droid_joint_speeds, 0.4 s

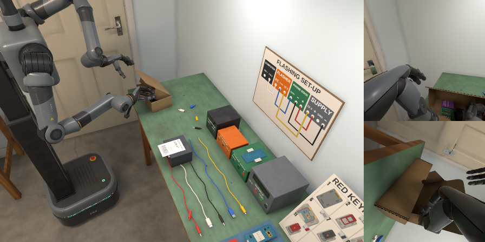R joints -17 21 -19 113 20 -9 -84, 555 -213 107, 93 -27 -24, 30 95 8, 0, tips 15 32 123, 23 47 124, 6 47 122, -12 35 113. L joints 115 20 -107 111 -131 87 -11, 481 -65 228, 52 -27 -81, -76 -58 -29, 84, tips 17 3 124, 28 -97 125, 6 -97 125, -17 -98 121. Torso joints 723. Base. Camera 73 -1282 990, 39 62 -68, 84 -54 0

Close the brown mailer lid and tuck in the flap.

[0.00, 0.00, 0.00, 0.00, 0.00, 0.00, 0.00, 1.00, 0.000, 0.000, 0.000, 0.000, 0.000, 0.000, 0.000, 0.000, 0.000, 0.000, 0.000, 0.000, 0.19, 0.17, 0.04, -0.06, 0.17, -0.47, -0.85, 0.13, 0.000, 0.000, 0.000, 0.000, 0.000, 0.000, 0.000, 0.000, 0.000, 0.000, 0.000, 0.000, 0.000, 0.000, 0.000, 0.000]
